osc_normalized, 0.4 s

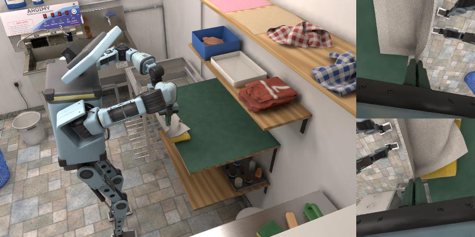R 430 -92 1002, -10 -13 -99, 99 -1 -10, 3. L 429 176 985, -10 0 -99, -99 2 10, 3. Base. Camera 152 -1346 2092, 20 74 -64, 95 -30 -5

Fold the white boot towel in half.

[0.091, 0.012, -0.082, 0.000, 0.068, -0.003, 0.94, 0.089, 0.006, -0.099, 0.001, 0.073, 0.002, 1.00, 0.000, 0.000, 0.000]
